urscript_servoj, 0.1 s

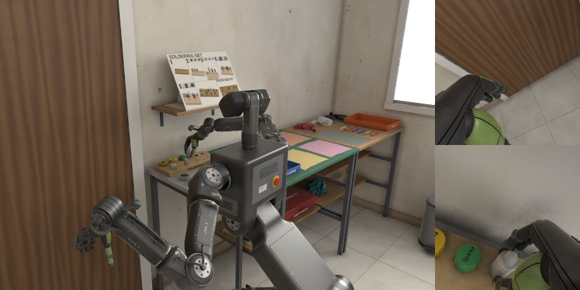R joints 102 48 -108 79 -104 47 -124, 653 -285 52, 10 20 -97, 98 -21 6, 27, tips 15 24 125, 25 66 126, 6 66 125, -10 43 57, -22 42 51. L joints -48 42 94 114 90 -98 -24, 156 569 65, 0 0 -100, -100 0 0, 96, tips 15 12 123, 21 -106 124, 4 -106 125, -13 -107 122, -28 -104 102. Torso joints 262. Base. Camera -716 1004 711, 63 -71 -31, -75 -67 0
servoj([1.7833, 0.8327, -1.8770, 1.3713, -1.8183, 0.8184, -2.1648]) # right
rq_move(183) # right
set_thumb([0.015, 0.024, 0.125]) # right
set_index([0.025, 0.066, 0.126]) # right
set_middle([0.006, 0.066, 0.125]) # right
set_ring([-0.010, 0.043, 0.057]) # right
set_little([-0.022, 0.042, 0.051]) # right
servoj([-0.8411, 0.7315, 1.6445, 1.9869, 1.5668, -1.7148, -0.4251]) # left
rq_move(0) # left
set_thumb([0.015, 0.012, 0.123]) # left
set_index([0.021, -0.106, 0.124]) # left
set_middle([0.004, -0.106, 0.125]) # left
set_ring([-0.013, -0.107, 0.122]) # left
set_little([-0.028, -0.104, 0.102]) # left
set_torso([0.262])
set_base([0.000, 0.000, 0.0000])

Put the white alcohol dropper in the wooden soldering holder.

servoj([1.7827, 0.8328, -1.8773, 1.3713, -1.8187, 0.8176, -2.1644]) # right
rq_move(128) # right
set_thumb([0.015, 0.012, 0.125]) # right
set_index([0.025, 0.080, 0.126]) # right
set_middle([0.006, 0.080, 0.125]) # right
set_ring([-0.010, 0.041, 0.060]) # right
set_little([-0.022, 0.042, 0.053]) # right
set_base([0.000, 0.000, -0.0001])
